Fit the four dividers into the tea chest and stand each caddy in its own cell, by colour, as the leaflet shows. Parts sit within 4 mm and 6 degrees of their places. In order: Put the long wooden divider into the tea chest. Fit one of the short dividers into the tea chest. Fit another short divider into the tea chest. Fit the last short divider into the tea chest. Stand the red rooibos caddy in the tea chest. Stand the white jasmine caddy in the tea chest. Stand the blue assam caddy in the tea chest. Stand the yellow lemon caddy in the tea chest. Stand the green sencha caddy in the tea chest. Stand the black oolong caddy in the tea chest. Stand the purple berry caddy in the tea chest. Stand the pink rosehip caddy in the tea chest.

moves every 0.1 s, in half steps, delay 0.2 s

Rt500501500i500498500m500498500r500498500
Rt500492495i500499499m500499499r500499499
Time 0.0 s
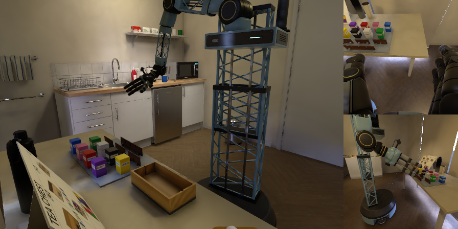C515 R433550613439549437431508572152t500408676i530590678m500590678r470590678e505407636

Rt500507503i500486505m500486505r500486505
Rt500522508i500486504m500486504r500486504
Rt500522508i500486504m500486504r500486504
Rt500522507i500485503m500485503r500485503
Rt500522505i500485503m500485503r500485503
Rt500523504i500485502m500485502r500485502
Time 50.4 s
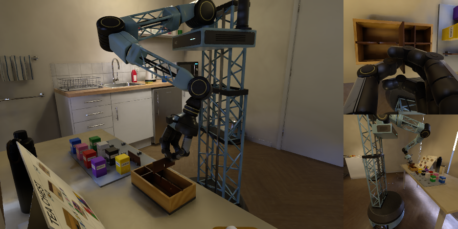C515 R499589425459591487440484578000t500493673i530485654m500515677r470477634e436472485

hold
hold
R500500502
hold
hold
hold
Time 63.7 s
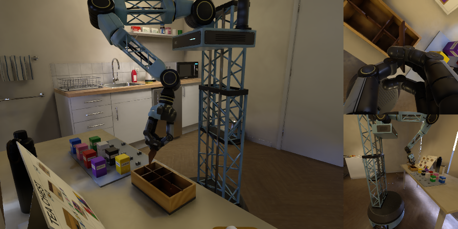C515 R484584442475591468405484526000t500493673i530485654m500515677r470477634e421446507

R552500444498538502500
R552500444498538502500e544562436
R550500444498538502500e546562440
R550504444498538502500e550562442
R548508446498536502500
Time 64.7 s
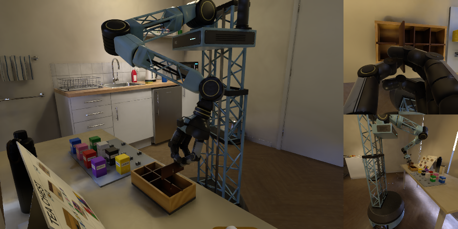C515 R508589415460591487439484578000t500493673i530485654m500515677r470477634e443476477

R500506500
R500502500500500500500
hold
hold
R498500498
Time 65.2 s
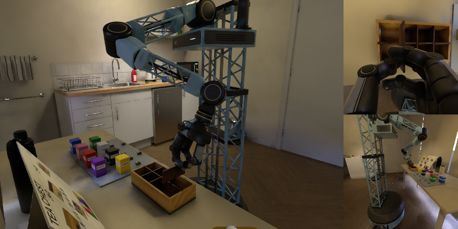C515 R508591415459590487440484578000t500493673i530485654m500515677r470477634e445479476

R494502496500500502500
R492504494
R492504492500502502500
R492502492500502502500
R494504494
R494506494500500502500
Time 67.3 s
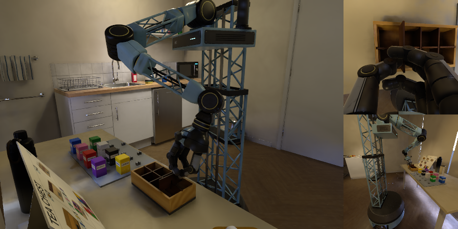C515 R505598412459591490441482578000t500493673i530485654m500515677r470477634e447482475

R498512500502500498500
R498510500
R500510500500500498500
R500510500
R500512500
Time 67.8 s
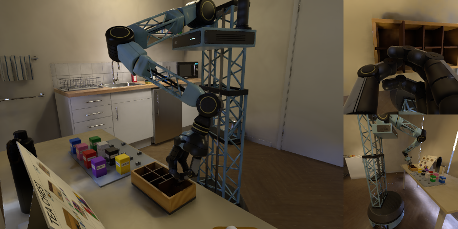C515 R505601412460591491440481578000t500493673i530485654m500515677r470477634e448483475

R500512500
R500512500
R498510500
R500510500
R500508502
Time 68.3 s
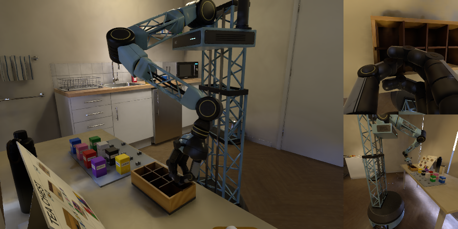C515 R505604412461592491440482578000t500493673i530485654m500515677r470477634e448485475

hold
Rt500500499
R500500500
Rt500495502m500507500r500501501
Rt500494503m500506499r500501502
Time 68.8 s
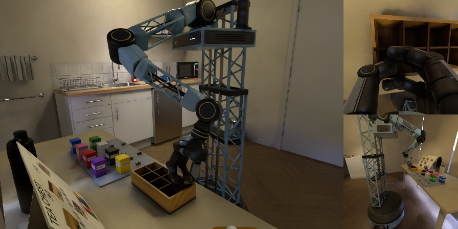C515 R505605412461592491440482578000t500493674i530485654m500515677r470476634e449485475

Rt500494504m500506499
Rt500499501m500505500
Rt500502499m500503501
Rt500504498m500501501
Rr500501501
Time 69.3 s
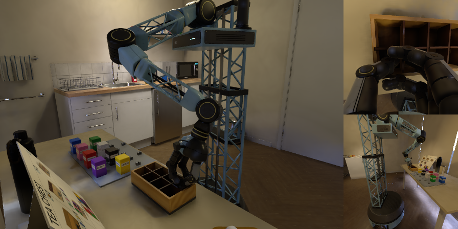C515 R505605412461592491440482578011t500486677i530485654m500521676r470477635e449485475

hold
Rm500499500r500501500
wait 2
R500482500
R498460502r500500501e486480504
R492428504498494500500t500499500e472458510
R482410510498488500500m500501501r500499500e458440520
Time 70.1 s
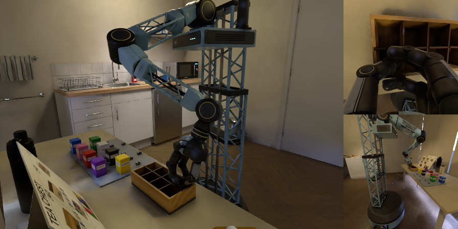C515 R505604412461592491440482578008t500489675i530485654m500521677r470477634e448485475

R456416524496482500500t500498501
R432438540494478498500
R422464546494476498500
R430484542496480498500
R448498530498486500500e464472556
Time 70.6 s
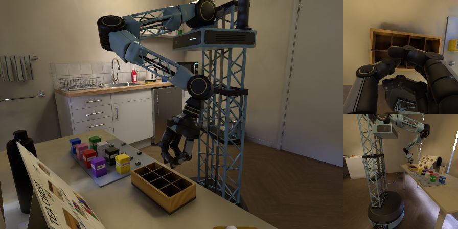C515 R497585416463591483431485571011t500488676i530485654m500522678r470476634e436470484

R464500518498492500500
R482500510
R494500504500498500500
hold
hold
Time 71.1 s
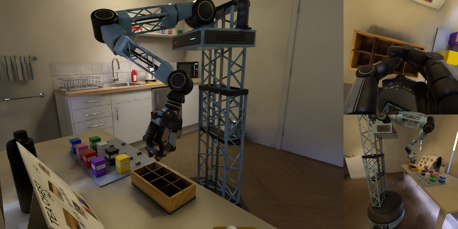C515 R484583423465591476423487563011t500488676i530485654m500522678r470476634e427462497

Rt500489499i500506506m500508500r500498494
Rt500490499i500510508r500497493
Rt500489500i500510508m500508500r500498494
Rt500486500i500511507m500509500r500499494
Rt500485501i500511507m500509500r500500495
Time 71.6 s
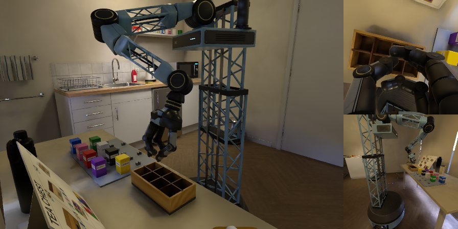C515 R484584423466591476423487562023t500481675i530490659m500528678r470475630e427462497

Rt500485500i500511506m500508500r500500495
Rt500487500i500512506m500505500r500500496
Ri500512506r500501496
Ri500512505
Ri500513504r500500498
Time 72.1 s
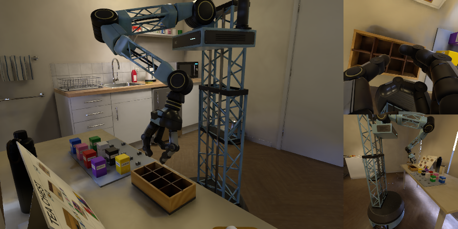C515 R484584423466591476423487562054t500462676i530507669m500539678r470474622e427462497

Ri500513504
Ri500513504
R498500502i500513503
R486498510498494500500i500514503
R468498518496488498500i500514502
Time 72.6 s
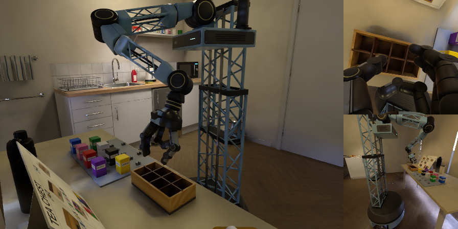C515 R484584423466591476423487562059t500457676i530526677m500540678r470475619e427462497

R446498530494478498500i500514501
R430500540492468498500i500514501
R422500544490464498500i500514500e458446606
R420500546488462496500i500514500e462448618
R422500546488462496500i500514499e470446612
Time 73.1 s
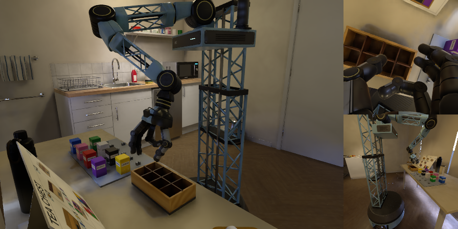C515 R475583428470590468414489551060t500457676i530548680m500540678r470474619e421454509

R422498546490462498500i500514499e478448606
R420498546490464498500i500514498
R420500546490464496500i500514497
R418500544488462496500i500514497
R418500544488462496500i500514496
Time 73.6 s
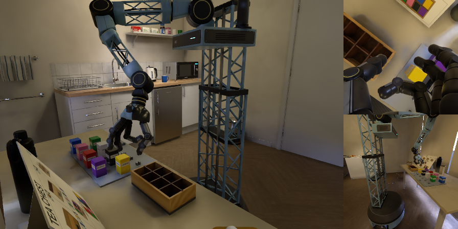C515 R455583439485587453402494520060t500457676i530569679m500540678r470474619e414441536

R418500544490462496500i500512497
R418500544490462498500i500509497
R418500542490462498500i500507498
R420500544490462496500i500506499
R418500544490464496500
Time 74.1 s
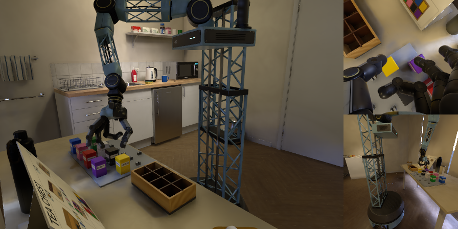C515 R434583450504582444401496487060t500457676i530589674m500540678r470474619e413433556

R418502542488464498500i500504499
R420504540488464498500i500505498
R420506540490464498500i500505498
R428514538492466498500i500504499
R442522530492472498500i500503499
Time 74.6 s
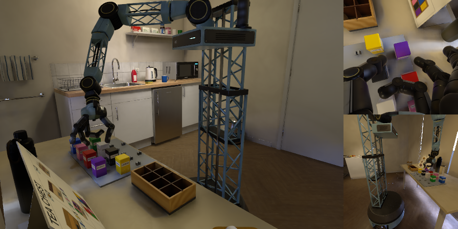C515 R414583462525577441411495455060t500457676i530597672m500540678r470474619e415439570

R466528518494482498500i500503499
R484526508i500504499
R496516500500498500500
Ri500504499
Ri500505498
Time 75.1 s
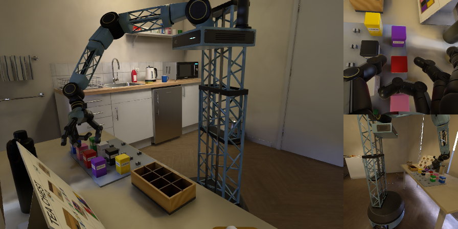C515 R401589468539573444422494438060t500457676i530603670m500540678r470474619e416451571

Ri500505497
Ri500505497
Ri500506497
hold
Ri500502499
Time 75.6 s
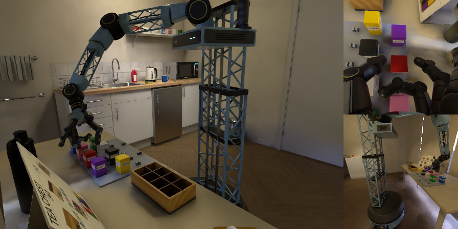C515 R401589468539573444422494438060t500457676i530612667m500540678r470474619e415451571

Ri500502498
Ri500505496
Ri500505496
hold
hold
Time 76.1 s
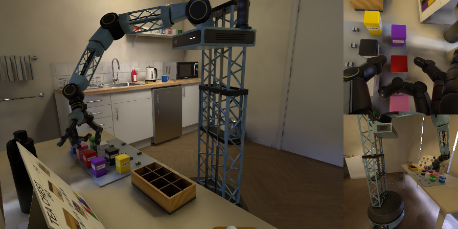C515 R401589468539573444422494438060t500457676i530617664m500540678r470474619e415451571

Ri500501499
hold
Ri500499500
Ri500497502
R500502500i500496503
R502514502
R502528502
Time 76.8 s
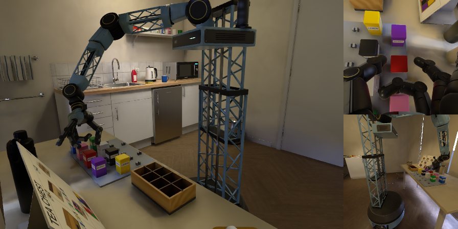C515 R401589468539573444422494438060t500457676i530618662m500540678r470474619e415451571

R502540502
R502544502
R502540500500502500500
R500528500
R500514500
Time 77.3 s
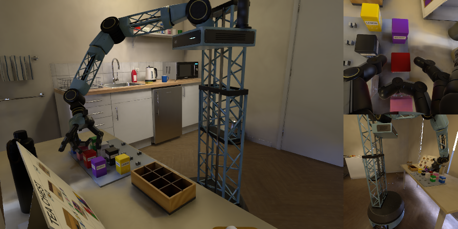C515 R402597469539573444422494438060t500457676i530615664m500540678r470474619e416458570

hold
hold
hold
Rt500510500m500491500
hold
Rm500491500
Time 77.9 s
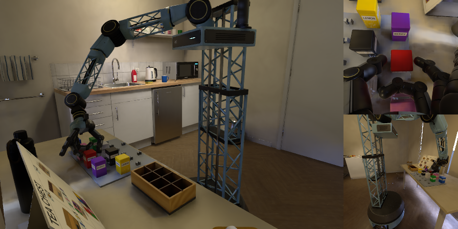C515 R402601469539573444421494439060t500457676i530615664m500540678r470474619e417461569

R500500500m500493500
Rt500505499m500490499
Rt500508499m500489499
Rt500510499m500488498
Rt500512498m500487497
Rt500513497
Rt500514496
hold
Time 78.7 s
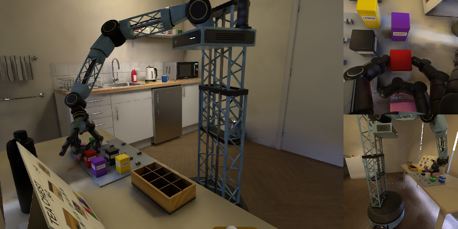C515 R402601469538573444421494439043t500466677i530615664m500532679r470474619e417461569

hold
R500484500
R500462500
R502430498
R510410494
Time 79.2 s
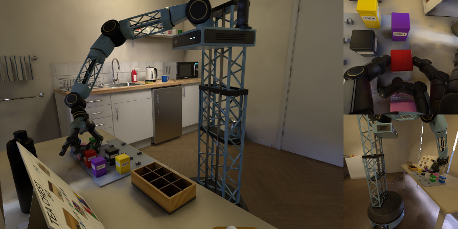C515 R402600469539573444421494439043t500468676i530615665m500534680r470474619e416460569

R530406478
R554420462
R578446446
R590472440
R596490436
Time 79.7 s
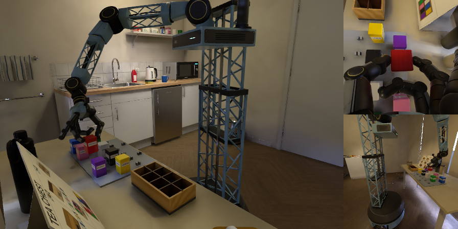C515 R408579464538573444421494439042t500468676i530615664m500534680r470474619e415441571

R596498434
R598500434
R596500434
R596498436
R596498436
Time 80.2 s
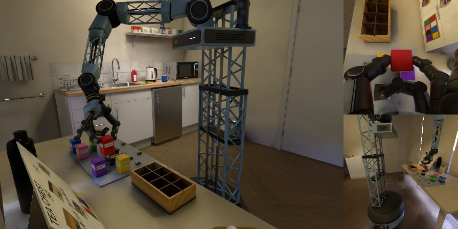C515 R432576448538573444421494439042t500468676i530615664m500534680r470474619e414436560

R596500434
R598500434
R596500434
R596500436
R594500438
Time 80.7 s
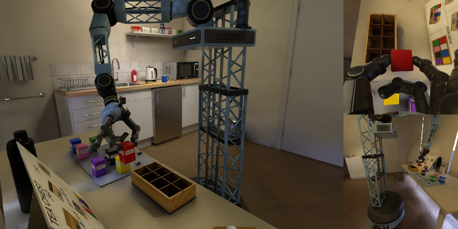C515 R457576431539573444421494439042t500468676i530615665m500534680r470474619e413437543

R588500440
R572504450
R556508462
R534512478
R516512490500500500500
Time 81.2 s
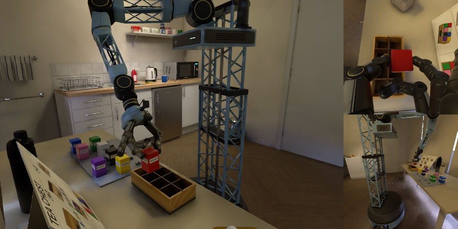C515 R480577415539573444421494439042t500468676i530615665m500534680r470474619e416441523

R504508498
R500504500
hold
hold
hold
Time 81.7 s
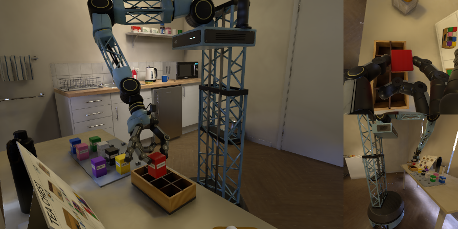C515 R485579412539573444421494438042t500468676i530615665m500534680r470474619e417444518

R510500490504500502500
R520500476508500502500
R536502456512500502500
R544504446514502502500
R542510448514502502500
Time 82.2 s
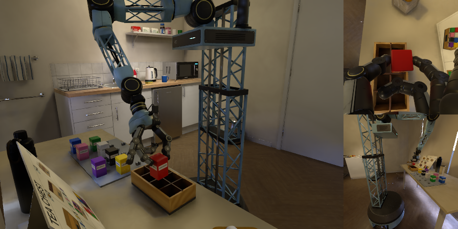C515 R488580409538575446421496438042t500468676i530615665m500534680r470474619e419441512

R536516458512502502500
R522520472508502502500
R510520488
R502518498502500500500
R500514500
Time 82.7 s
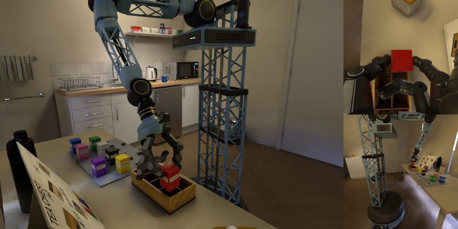C515 R496584398536581453420501440042t500468676i530615665m500534680r470474619e430435488

R500510496
R500510492
R500514498494500502500
R500520508488500502500
R500528516484500500500
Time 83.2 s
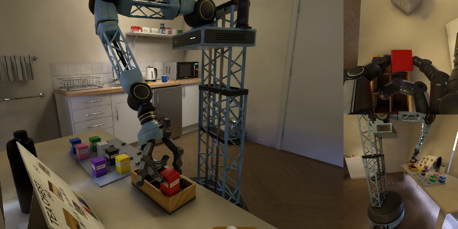C515 R497587397537581454421501439042t500468676i530615665m500534680r470474619e431438485

R500534518480500500500
R502538512482500500500
R502538510488500500500
R500526504
R500514502
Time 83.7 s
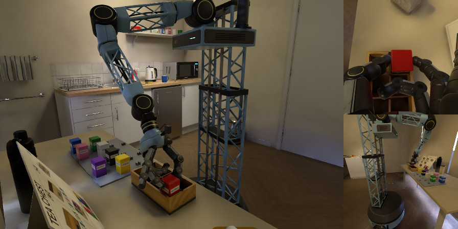C515 R497595400536574443421492439042t500468676i530615665m500534680r470474619e425458501

R498504500
R500502502
hold
hold
Rt500489500m500505500
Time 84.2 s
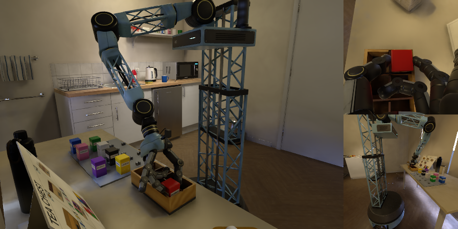C515 R497598400536573442421491440042t500468676i530615665m500534680r470474619e424464504

Rt500484500m500509500
Rt500484500m500510500
Rm500506500
Rt500499500m500500499
Rt500503500m500498499
Rt500504500m500498499
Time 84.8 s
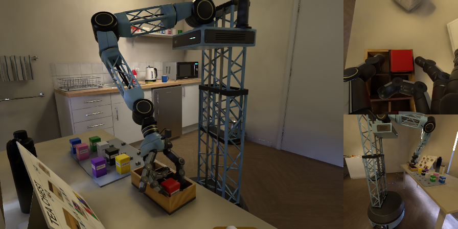C515 R497598400536573442421492440067t500453676i530615665m500543679r470474619e424464505

hold
Rt500502500
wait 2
R500484500
R498466502
R488446512
R474436528
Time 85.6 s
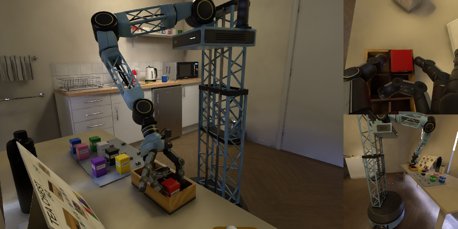C515 R497598400536573442421492440061t500457676i530615665m500540679r470474619e424463504

R452448550
R436470570
R426490580
R424498580
R424504580500498498500
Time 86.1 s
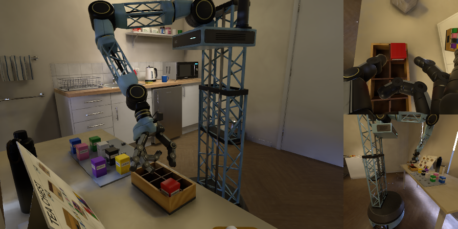C515 R488585410536573442421491440061t500457676i530615665m500540679r470474619e419450515

R426506580
R424506580
R424504580
R424504580
R424504580
